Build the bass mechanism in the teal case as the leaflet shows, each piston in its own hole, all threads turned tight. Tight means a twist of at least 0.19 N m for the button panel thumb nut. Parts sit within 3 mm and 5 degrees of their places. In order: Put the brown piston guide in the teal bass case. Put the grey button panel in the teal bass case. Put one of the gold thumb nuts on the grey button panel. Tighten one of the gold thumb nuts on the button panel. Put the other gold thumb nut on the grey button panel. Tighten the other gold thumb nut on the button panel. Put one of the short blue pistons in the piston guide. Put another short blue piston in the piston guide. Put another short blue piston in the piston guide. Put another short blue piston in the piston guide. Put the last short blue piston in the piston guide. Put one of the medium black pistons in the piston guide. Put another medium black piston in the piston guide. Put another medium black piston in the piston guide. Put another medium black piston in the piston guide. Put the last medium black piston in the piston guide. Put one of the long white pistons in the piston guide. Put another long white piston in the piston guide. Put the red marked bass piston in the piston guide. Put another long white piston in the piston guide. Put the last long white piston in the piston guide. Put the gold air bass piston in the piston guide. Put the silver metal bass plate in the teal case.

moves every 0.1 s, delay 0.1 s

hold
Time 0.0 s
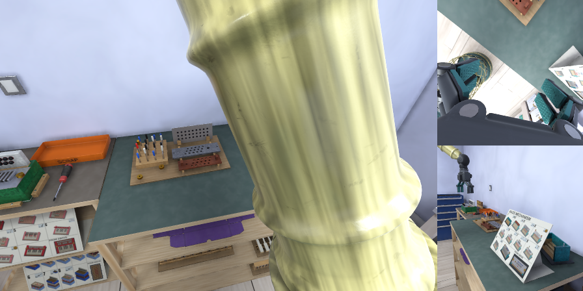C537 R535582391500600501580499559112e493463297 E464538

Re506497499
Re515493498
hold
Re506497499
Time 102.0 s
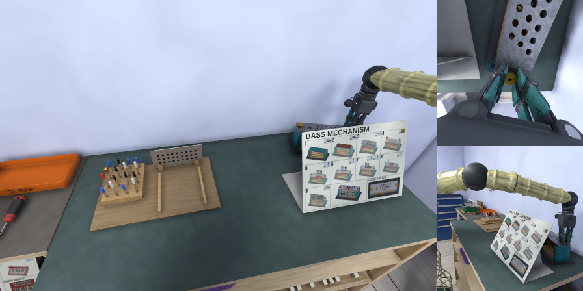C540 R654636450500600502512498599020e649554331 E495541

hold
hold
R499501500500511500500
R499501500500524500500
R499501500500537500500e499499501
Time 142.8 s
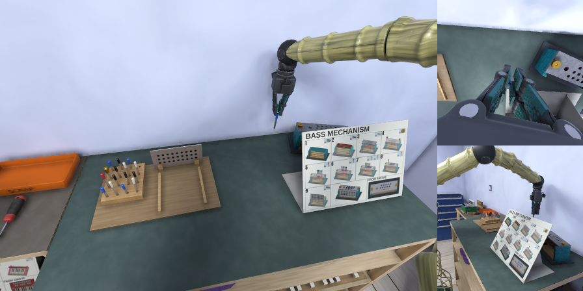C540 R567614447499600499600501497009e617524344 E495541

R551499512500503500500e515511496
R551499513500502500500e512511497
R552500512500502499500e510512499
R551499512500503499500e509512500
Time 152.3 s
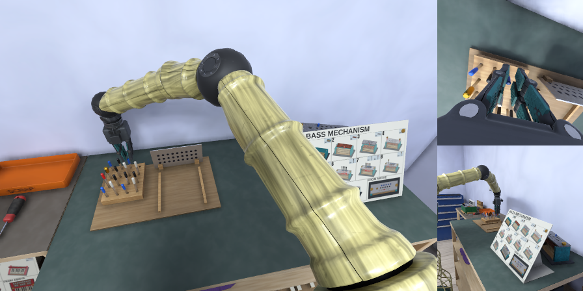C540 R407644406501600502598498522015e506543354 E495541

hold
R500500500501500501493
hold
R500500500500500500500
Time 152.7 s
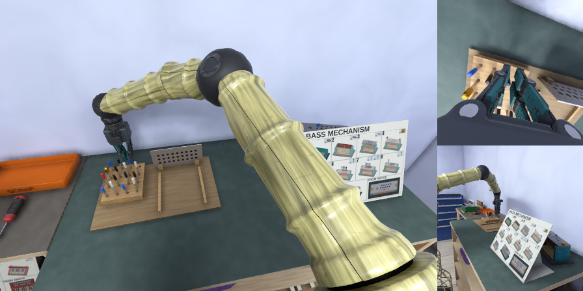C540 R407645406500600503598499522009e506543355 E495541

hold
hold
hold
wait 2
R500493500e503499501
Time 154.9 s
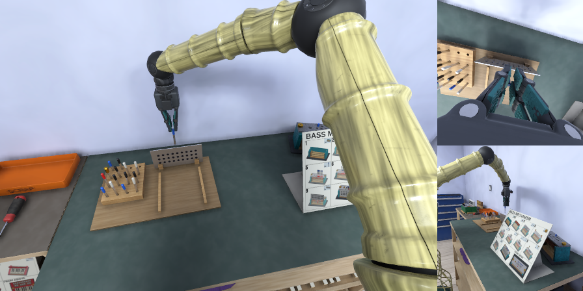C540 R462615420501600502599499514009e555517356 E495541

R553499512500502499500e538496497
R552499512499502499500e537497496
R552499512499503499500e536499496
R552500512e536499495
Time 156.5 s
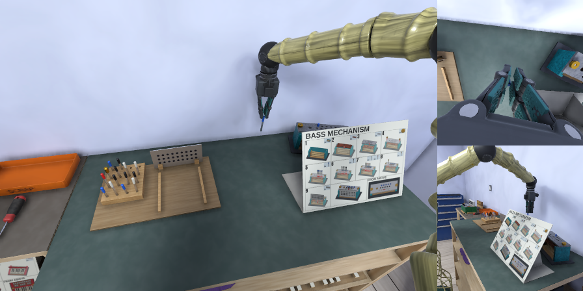C540 R554614443502600500600498500009e612521346 E495541

R552499512
R552500512500502499500
R552499512500503499500e517510495
R551499511500503500500
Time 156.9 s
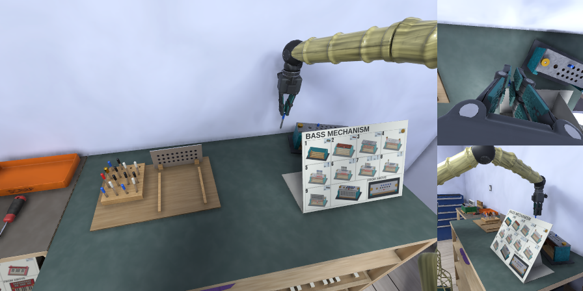C540 R577614449503600499600497496009e621525343 E495541

R552499511500502500500
R552499512500502499500e512511498
R550499512500502499500e510513500
R551499512500503499500e508512500
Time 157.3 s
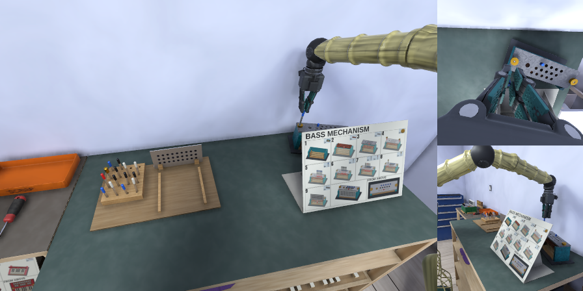C540 R600614454503600499600497492009e626530342 E495541

R551499511500503499500e506512501
R546499510500502499500e504512502
R539499509e502512503
R528499507500501499500
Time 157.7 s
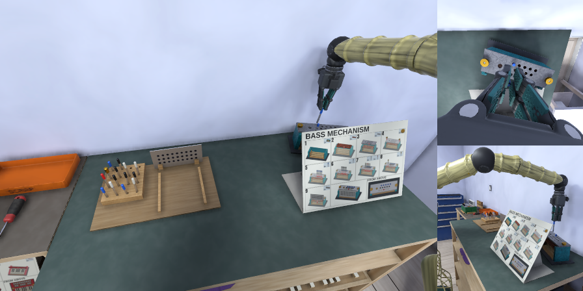C540 R621613459503600498599497489009e628536343 E495541

R517500504
R507499502501501499500
hold
R499498499
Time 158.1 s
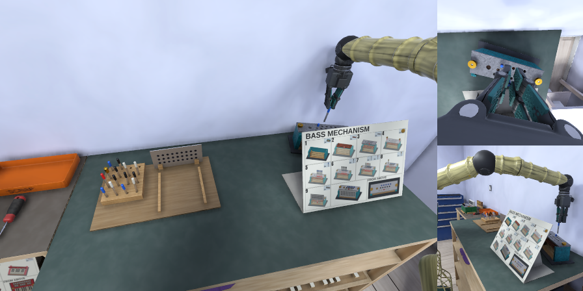C540 R626614461504600498599496488009e628537343 E495541

hold
hold
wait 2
R498498499
hold
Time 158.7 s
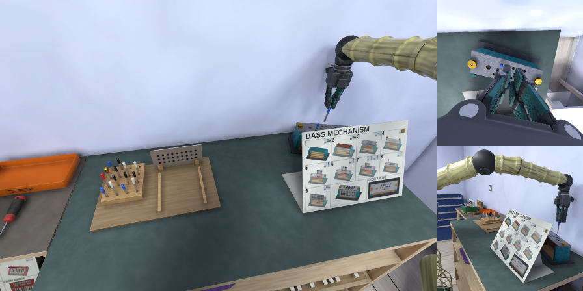C540 R626613461504600499599496488009e628537343 E495541

hold
hold
R499504500
R499509500
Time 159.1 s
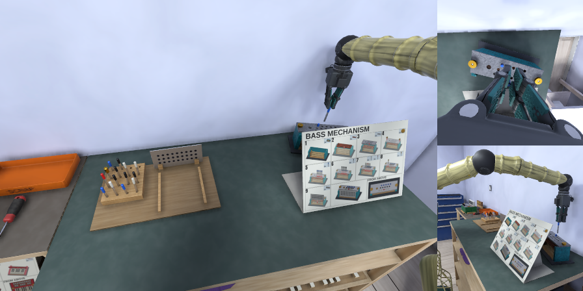C540 R626613461504600499599496488009e628537343 E495541

R499516500
R499521500
R499525500
R499526500e501513505
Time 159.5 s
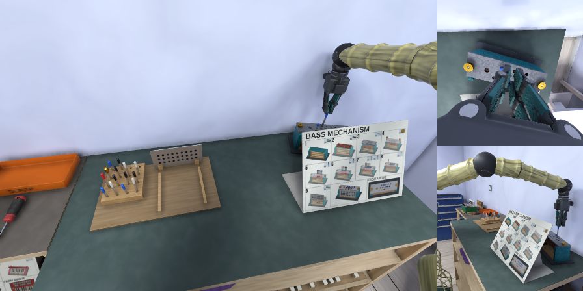C540 R625621461504600499599496488009e628539344 E495541

R499525500500500499500e501514505
R500523499
R499517500
R499512499
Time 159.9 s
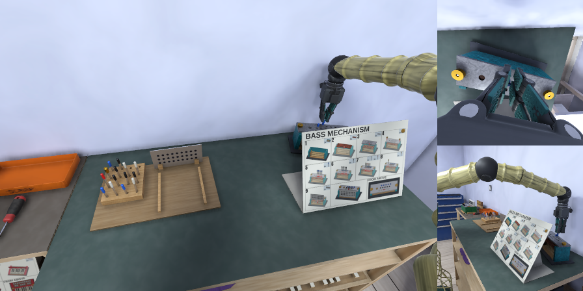C540 R626632461505600498599495488009e628545346 E495541

R499505499
R500500500500500500506
hold
hold
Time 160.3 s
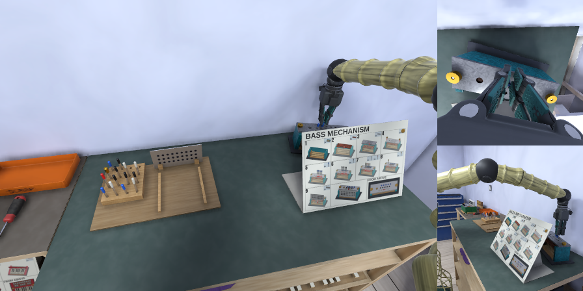C540 R626635461505600498599495488013e628546347 E495541

R499499499
R499499499
hold
hold
hold
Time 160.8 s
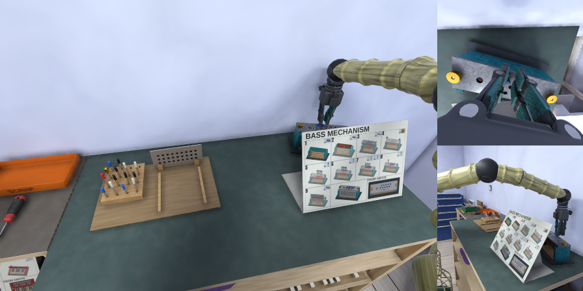C540 R626635461505600498599495488015e628546346 E495541

R495494499
R489489497500499500500
R477487494
R464489491500499500500
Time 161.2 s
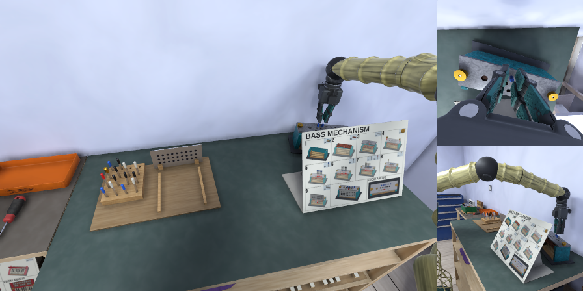C540 R622632460505600498599495489015e628544346 E495541

R451493489500498500500e497485497
R443498487500497500500e495487498
R440501486500497501500e491487501
R439501486500498501500e486487504
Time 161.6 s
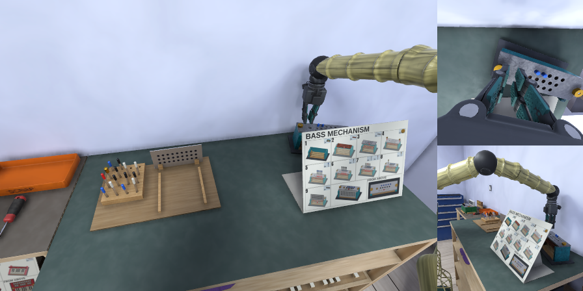C540 R597630454504600499600495492015e625536345 E495541

R438501486500498501500e484488505
R438501486500497501500e482489507
R438501485e480490508
R439501486500498500500e478492509
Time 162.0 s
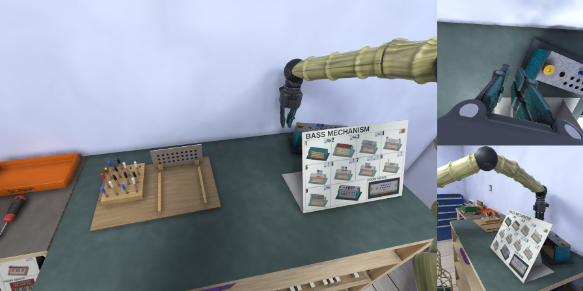C540 R570631447504600500600496496015e617531347 E495541

R440501486500497500500
R439501486500497501500
R438501486500497501500e473493509
R438501485500497501500e472496510
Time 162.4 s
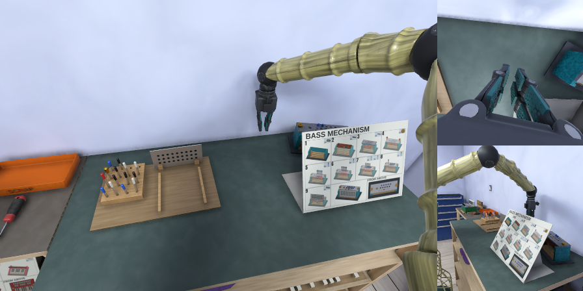C540 R544631441504600500600496500015e605527352 E495541

R439501485500498501500e470496510
R440501486500498501500e467496510
R439501486500497501500e465497510
R438501485500497501500e463498510
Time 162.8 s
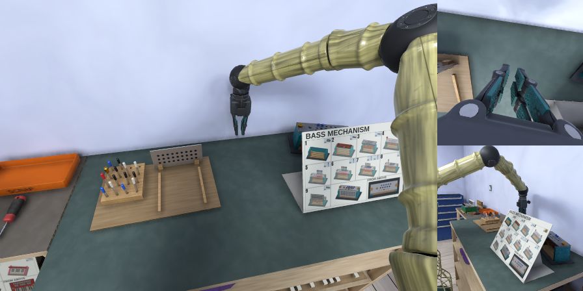C540 R520632435503600500600497503015e594525355 E495541

R439501486500498500500e462499509
R439501486500498501500e461500508
R440502486500497501500e460501507
R440502485501497501500e459502506
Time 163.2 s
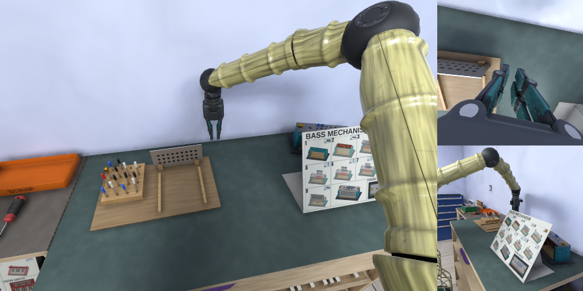C540 R490633428503600500600497508015e572525359 E495541

R439501485501498501500e458503505
R439501486500498501500e457505504
R439501486500497501500e456506503
R440502486501497500500e456507501
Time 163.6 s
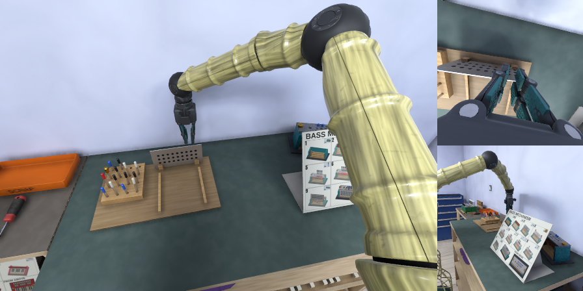C540 R467633422502600501599498511015e558526360 E495541

R439502485501497500500e454509500
R440501485e454510498
R440501486500498501500e454511496
R439502485501497501500e453514495
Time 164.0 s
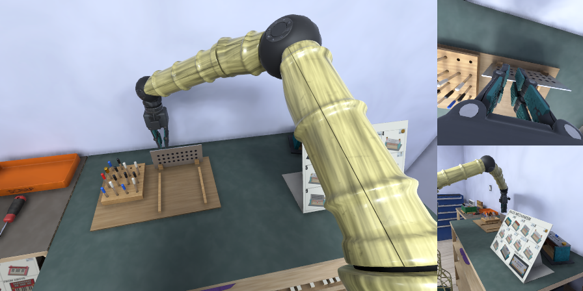C540 R437634414502600501599498515015e532531360 E495541

R439501485501497501500
R439501485501497501500
R439501486501497501500e451519489
R441502486e452522487
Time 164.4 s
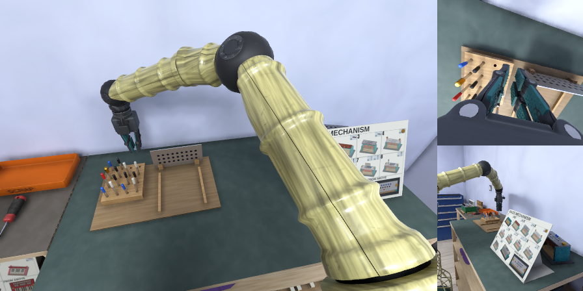C540 R410635408502600502598498519015e510539355 E495541

R448502488500498501500e456521486
R456501489501498501500e462517486
R469500492501499501500e474512489
R482500495e484509494
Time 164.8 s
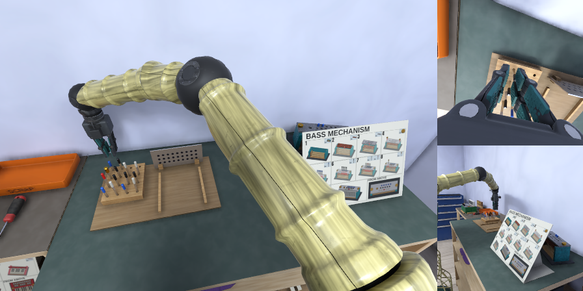C540 R392636403501600502598498521015e496545350 E495541

R493500499
hold
hold
R500500500500499500500
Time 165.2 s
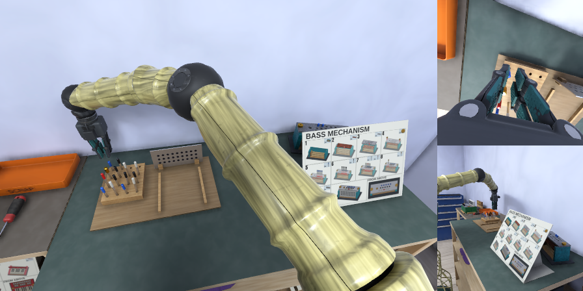C540 R389636402501600502598499522015e492548348 E495541

R500500500
hold
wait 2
R501500500
R502500501
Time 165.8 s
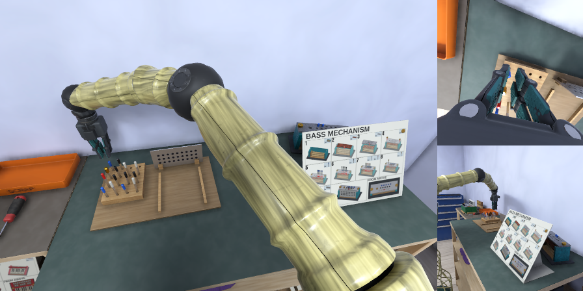C540 R389636402501600502597499522015e492548348 E495541

hold
hold
hold
R499505499
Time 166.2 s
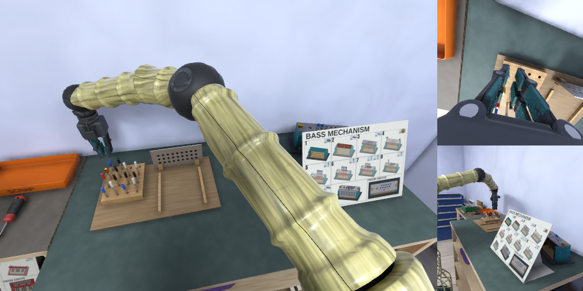C540 R389636402501600502597499522015e492548348 E495541

R499510500
R499516500
R499518500
R499516500
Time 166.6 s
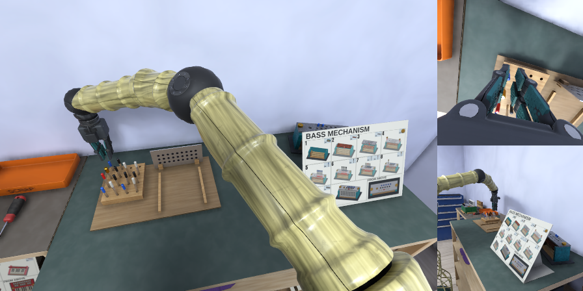C540 R389641402501600502597499522015e491551348 E495541

R500511500
R501506500
hold
hold
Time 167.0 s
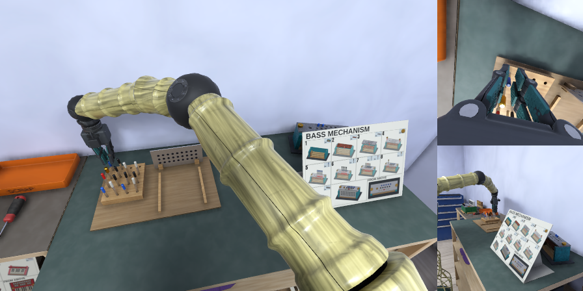C540 R389645402501600502597499522015e490553349 E495541

R500499499500501500493
hold
R500500500
hold
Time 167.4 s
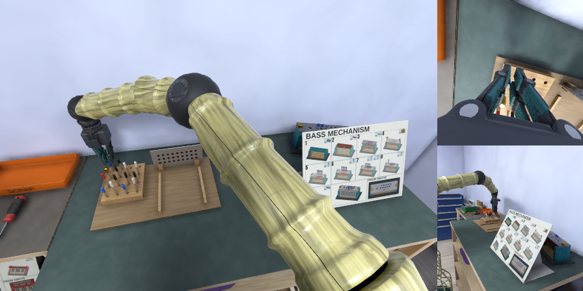C540 R389645402501600502598499521009e490553348 E495541

hold
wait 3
R500494500
R500486500
R500473500e504486499
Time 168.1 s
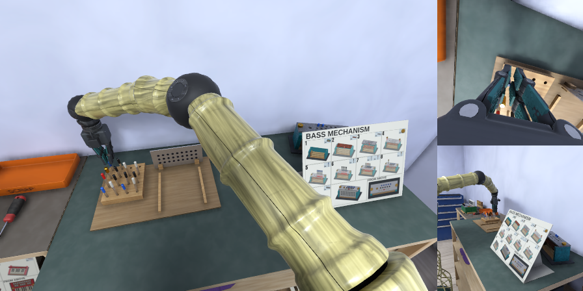C540 R389643402501600502598499522009e491551348 E495541

R501463500e506482499
R505455502e509475498
R511454503e513472499
R521460505500501500500e523471503
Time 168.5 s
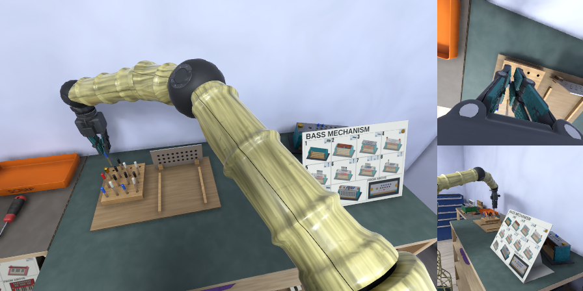C540 R390627403501600502598499522009e495541348 E495541

R533470507e532472508
R544483510499501500500e540475510
R550493512499502500500e544479512
R552498512499503500500e546482511
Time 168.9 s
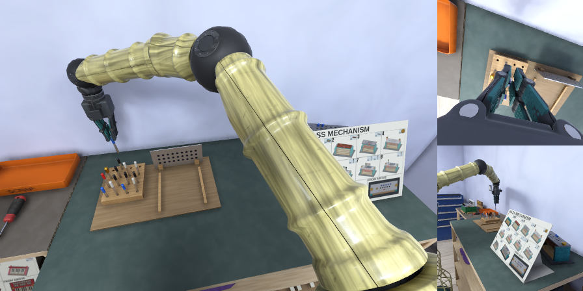C540 R406616406500600503598499520009e511529352 E495541

R553499512e545485510
R553499512499502499500e544488508
R553499512499502499500e544489506
R552500512500502500500e542490505
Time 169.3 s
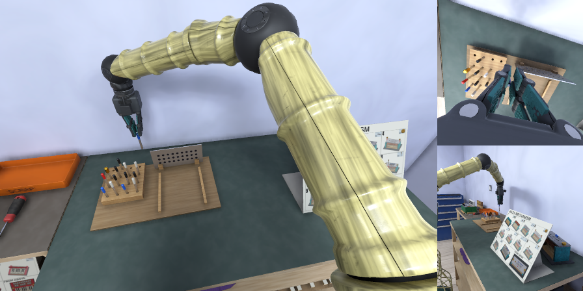C540 R429615412501600502599499516009e531523356 E495541

R553500512500503500500e543491503
R553499511e542492502
R552499511499502500500e541493501
R552499512499502499500e540494499
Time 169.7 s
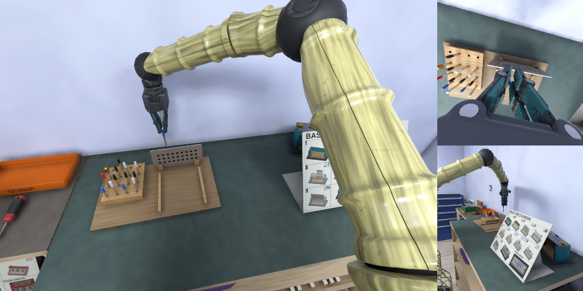C540 R452615417500600502599500513009e551519357 E495541

R553499512499502499500e540496498
R552499511499502500500e540497497
R552500511500502500500e539497496
R553499512500503499500e538499496
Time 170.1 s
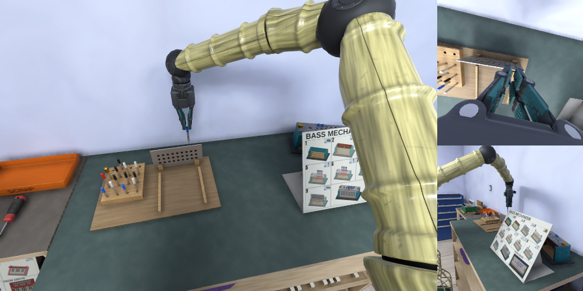C540 R475615423500600501599500510009e569517356 E495541

R552499512
R552499512499502500500
R552499511499502500500e536501493
R553499511500502499500e536503493
